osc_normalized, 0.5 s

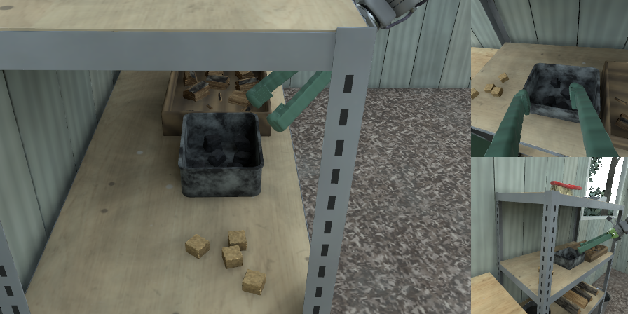R 747 193 138, 32 73 -61, 91 -41 -1, 80. Camera 187 848 605, 58 -59 -56, -71 -70 1

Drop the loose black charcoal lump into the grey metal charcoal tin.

[-0.141, -0.282, 0.195, -0.063, 0.001, 0.018, -0.14]
